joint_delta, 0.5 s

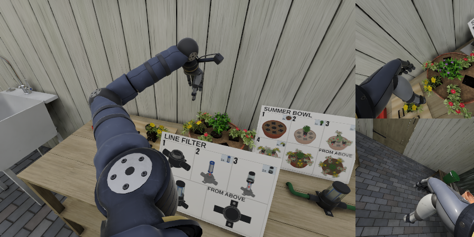R joints 94 123 -65 114 76 -89 43, 256 -633 367, 4 4 -100, 58 -82 -1, 86, tips 15 -4 124, 21 97 126, 4 97 125, -13 98 122, -28 98 106. L joints 99 104 -74 103 67 -89 45, 372 639 354, 2 -2 -100, -63 -78 1, 85, tips 15 3 124, 21 -97 125, 4 -97 125, -13 -97 122, -28 -97 106. Torso joints 721. Base. Head 70 35. Camera 82 82 650, 28 77 -57, 94 -34 0

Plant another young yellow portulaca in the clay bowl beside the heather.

R498495498497498501503500t500500500i500500500m500500500r500500500l500500500 L500499500499500500500499t500500500i500500500m500500500r500500500l499499500 B477498600
